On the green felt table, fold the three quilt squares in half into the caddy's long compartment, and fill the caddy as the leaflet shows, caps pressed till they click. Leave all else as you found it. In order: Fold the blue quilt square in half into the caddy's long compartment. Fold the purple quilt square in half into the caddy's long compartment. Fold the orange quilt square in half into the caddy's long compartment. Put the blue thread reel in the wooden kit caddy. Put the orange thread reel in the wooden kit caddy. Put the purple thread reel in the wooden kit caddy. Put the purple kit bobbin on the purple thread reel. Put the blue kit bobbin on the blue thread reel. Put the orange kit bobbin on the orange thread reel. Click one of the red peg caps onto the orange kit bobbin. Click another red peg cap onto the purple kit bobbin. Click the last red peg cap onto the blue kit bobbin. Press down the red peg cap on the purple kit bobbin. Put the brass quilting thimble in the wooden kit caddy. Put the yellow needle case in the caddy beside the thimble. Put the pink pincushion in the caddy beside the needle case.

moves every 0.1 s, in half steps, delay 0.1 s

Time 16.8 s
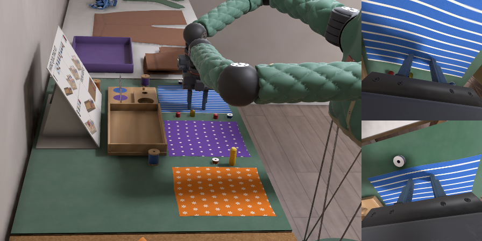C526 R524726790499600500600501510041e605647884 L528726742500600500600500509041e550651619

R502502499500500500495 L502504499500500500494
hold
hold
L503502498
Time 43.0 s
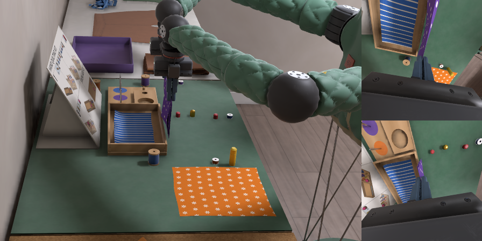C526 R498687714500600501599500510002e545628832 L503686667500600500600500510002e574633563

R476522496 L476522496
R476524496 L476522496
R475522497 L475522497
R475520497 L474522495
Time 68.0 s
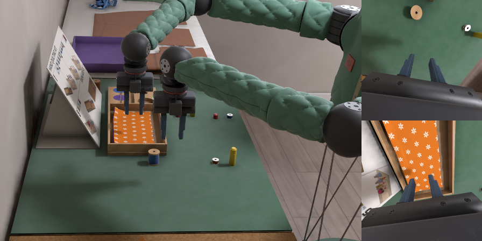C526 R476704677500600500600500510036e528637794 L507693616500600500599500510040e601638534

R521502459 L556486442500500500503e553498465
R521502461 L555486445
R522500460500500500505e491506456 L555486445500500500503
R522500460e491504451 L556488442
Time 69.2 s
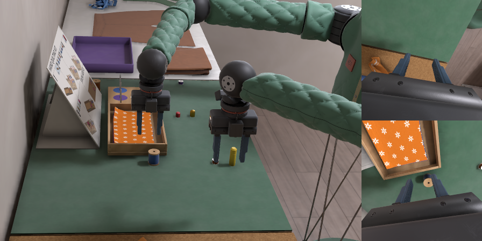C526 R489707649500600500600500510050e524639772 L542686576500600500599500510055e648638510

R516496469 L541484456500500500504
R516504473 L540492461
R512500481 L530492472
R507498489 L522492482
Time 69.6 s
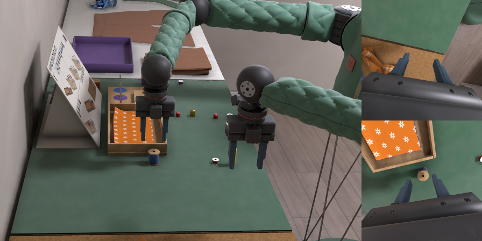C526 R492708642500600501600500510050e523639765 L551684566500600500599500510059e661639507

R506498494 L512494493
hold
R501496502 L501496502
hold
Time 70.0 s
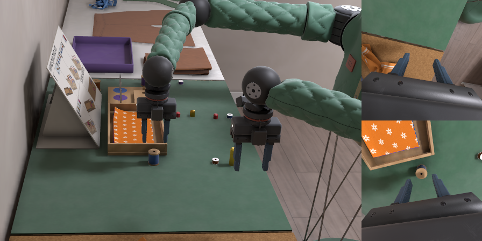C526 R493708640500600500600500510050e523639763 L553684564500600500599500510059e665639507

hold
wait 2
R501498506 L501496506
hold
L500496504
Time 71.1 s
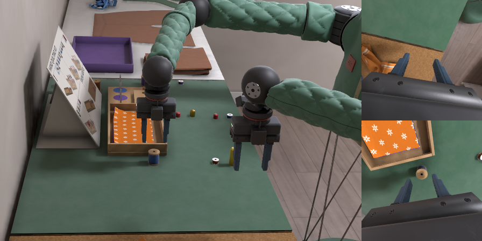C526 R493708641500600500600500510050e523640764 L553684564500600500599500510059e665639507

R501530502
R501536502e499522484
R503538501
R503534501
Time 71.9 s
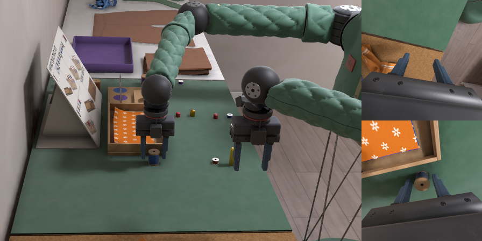C526 R493722641500600500600500510050e523647763 L552684564500600500599500510059e665639507

hold
hold
R502496503498500501460
R502498503498500501460
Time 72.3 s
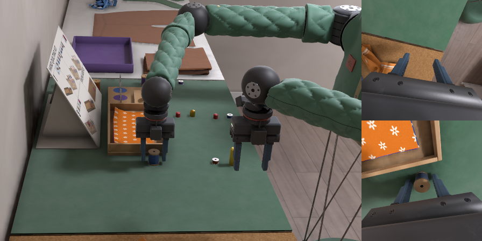C526 R493724641500600500600500510050e523647762 L553684564500600500599500510059e665639507

R501498502500500500460
hold
R501496502500500500467
hold
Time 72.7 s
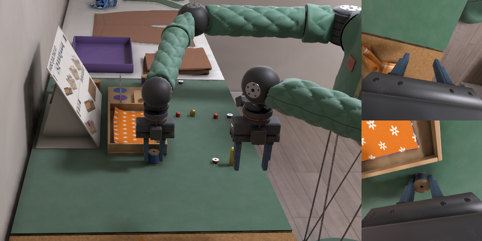C526 R493724641500600500600500510033e523648763 L552684564500600500599500510059e665639507

hold
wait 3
R501486502
R502472503
R504458502
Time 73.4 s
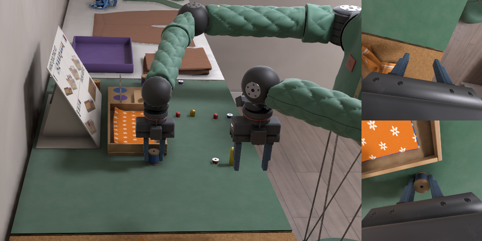C526 R493723641500600500600500510033e523647763 L552684564500600500599500510059e665639507

R503448501e500480488 Le491502501
R500432504e500472488
R499426510499500498500e501472497
R493430530
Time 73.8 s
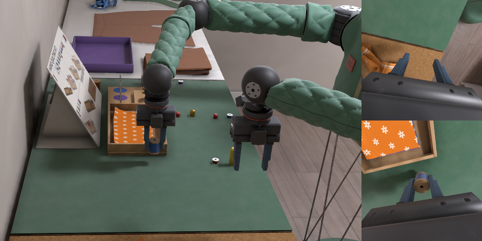C526 R493712641499600500600500510033e523641764 L552684564500600500599500510059e665639507

R485440552
R482464570
R482484577e504500549
R478492582e507498552
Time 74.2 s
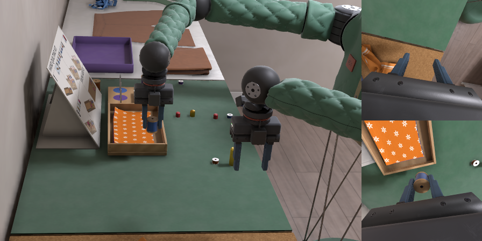C526 R490700651500600499600500510033e524636773 L552684565500600500599500510059e665639507

R480494581
R480496581
R480496581
R480496581e511504548
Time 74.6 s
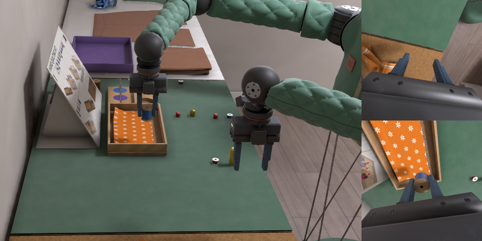C526 R485699668500600499600500510033e526636789 L553684564500600500599500510059e665639507

R479496584e512500546
R479496584
R477496585
R478494582
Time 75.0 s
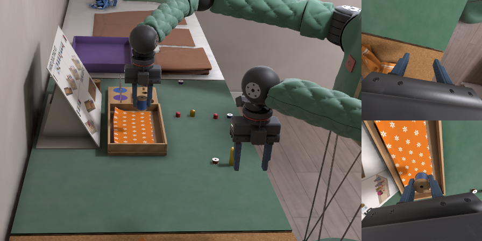C526 R481699686500600499600500510033e531635803 L553684564500600500599500510059e665639507

R480496581e516506544
R480496581e517504543 Le485504502
R480494581e517504539
R480498581e518506536
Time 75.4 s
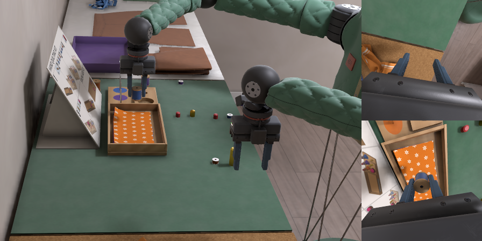C526 R476699703500600499600500510033e536636816 L552684565500600500599500510059e665639507

R479494576 Le483500503
R480494581
R479492584
R480498585
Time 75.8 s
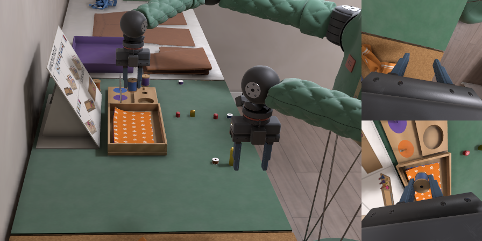C526 R471698721500600499600500510033e541635827 L552684564500600500599500510059e665639507

R478496582
R480496581
R480496581e520502528
R480496578
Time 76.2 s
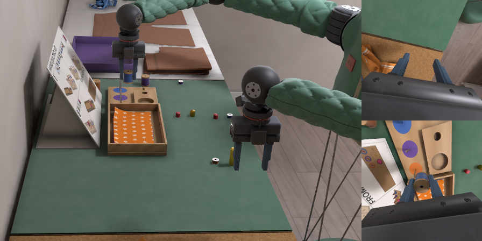C526 R466698739500600499600500510033e547638837 L552684564500600500599500510059e665640507

R478494582
R480496581
R481496580e514502519
R482496570
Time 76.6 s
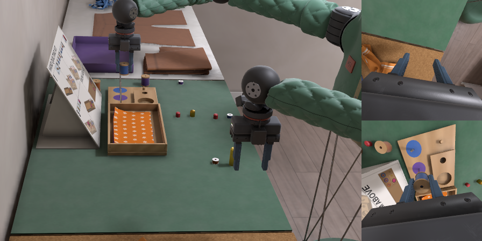C526 R461698756501600499600500510033e553638844 L552684564500600500599500510059e665640507

R485498559
R491512543
R494518525
R499520510
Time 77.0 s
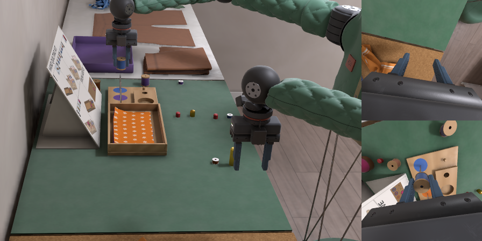C526 R458699769501600499600500510033e557639849 L553684565500600500599500510059e665640507

R501518502
hold
R503500501
hold
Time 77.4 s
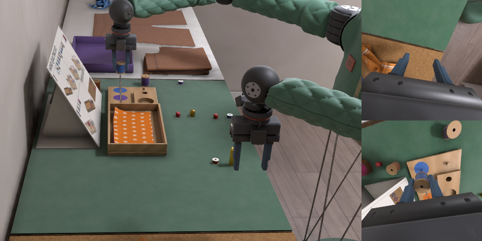C526 R457703770501600499600499510033e557640849 L552684565500600500599500510059e665640507

hold
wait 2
R502498499
R501498497
hold
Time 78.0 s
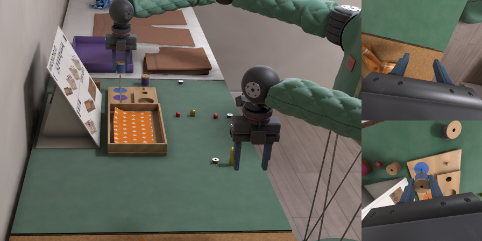C526 R457703770500600499600500510033e557640849 L552684565500600500599500510059e665640507

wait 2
R503498501
R503500501501500502500
R503504501
R503506501
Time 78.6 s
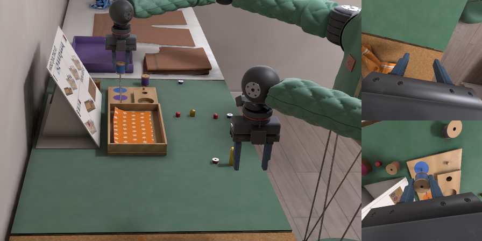C526 R457703770500600500600500510033e557640849 L552684565500600500599500510059e665640507

R501508502
R501508502
R503508501
R503506501
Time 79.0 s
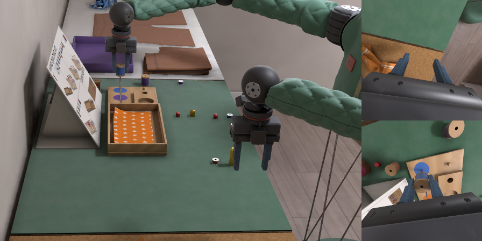C526 R457705770500600500600500510033e557641849 L552684565500600500599500510059e665640507

R503506501
R503508501e490498487
R503510501e486500485
R501506502
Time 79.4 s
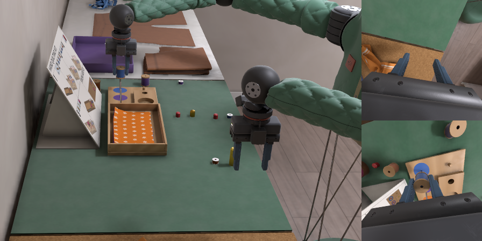C526 R457708770500600500600500510033e557641849 L552684565500600500599500510059e665640507

R501508502
R504512502
R503506501
R503506501
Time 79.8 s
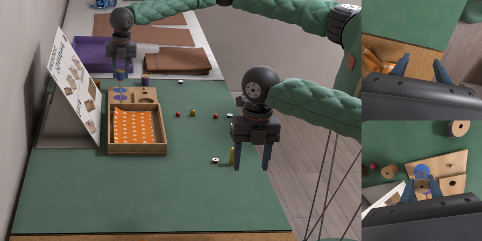C526 R457710770500600500600500510033e557642849 L553684565500600500599500510059e665639507

R501508502
R501508502
R503506501
R503508501
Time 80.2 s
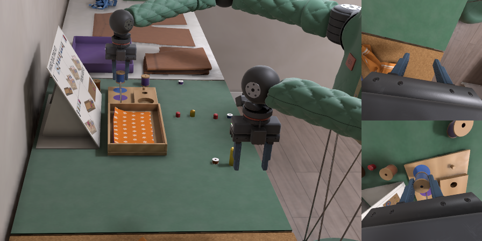C526 R457712770500600500600500510033e557643849 L552684565500600500599500510059e665639507

R503508501
R501508502
R501508502
R503508501
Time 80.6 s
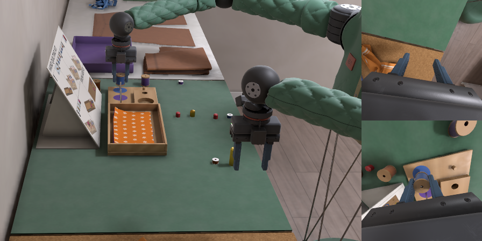C526 R457715770500600500600500510033e557644849 L552684565500600500599500510059e665639507

R503508501
R501508502
R501506502
R503506501
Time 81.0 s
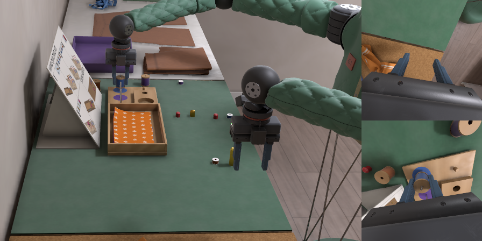C526 R457717770500600500600500510033e556645849 L552684565500600500599500510059e665639507

R503508501
R503508501
R503508501
R501508502
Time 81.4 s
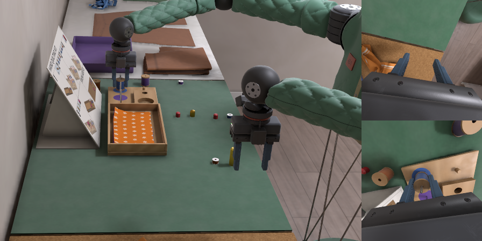C526 R457719770500600500600500510033e556646848 L552684565500600500599500510059e665639507

R501506502
hold
hold
R501498502
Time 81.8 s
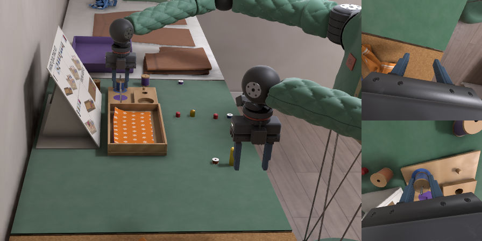C526 R457720770500600500600500510033e556646848 L553684565500600500599500510059e665639507

hold
hold
R503498501
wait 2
R503498501500500500515
